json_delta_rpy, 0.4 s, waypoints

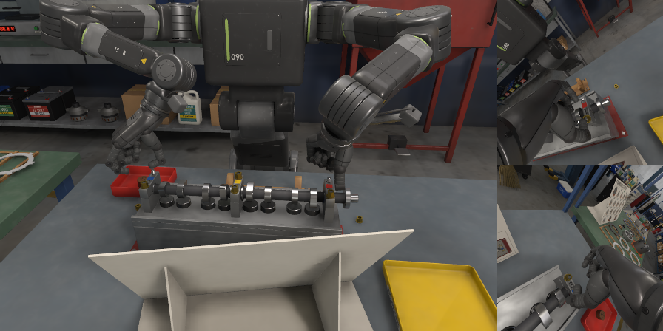R 463 -198 191, 0 0 -100, 49 -87 0, 24, tips 16 20 107, 16 73 108, 6 44 72, -10 41 63, -22 40 57. L 458 208 193, 0 1 -100, 99 14 0, 24, tips 17 -20 107, 16 -74 108, 7 -43 72, -10 -41 62, -22 -40 56. Base. Camera 1079 127 582, -86 -13 -50, -13 99 -2

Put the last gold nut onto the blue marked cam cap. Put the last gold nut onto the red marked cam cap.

{"right": {"position": {"x": -28.0, "y": -22.4, "z": -5.3}, "rotation": {"roll": 0.0, "pitch": 0.2, "yaw": 37.2}, "grip": 0.24, "thumb": {"thumb_x": 0.2, "thumb_y": 0.2, "thumb_z": 0.0}, "index": {"index_x": -0.3, "index_y": 0.2, "index_z": -0.1}, "middle": {"middle_x": 0.0, "middle_y": -0.1, "middle_z": 1.7}, "ring": {"ring_x": 0.0, "ring_y": 0.0, "ring_z": 1.8}, "little": {"little_x": 0.1, "little_y": 0.0, "little_z": 1.4}}, "left": {"position": {"x": -26.6, "y": 21.7, "z": 2.6}, "rotation": {"roll": -0.5, "pitch": 0.3, "yaw": 49.5}, "thumb": {"thumb_x": -0.2, "thumb_y": -0.2, "thumb_z": 0.0}, "index": {"index_x": -0.1, "index_y": -0.3, "index_z": 0.0}, "middle": {"middle_x": -1.0, "middle_y": -0.2, "middle_z": 2.0}, "ring": {"ring_x": 0.0, "ring_y": 0.2, "ring_z": 2.9}, "little": {"little_x": 0.2, "little_y": -0.1, "little_z": 1.8}}, "base": {"forward": 0.0, "left": -0.1, "turn_left": 0.0}}
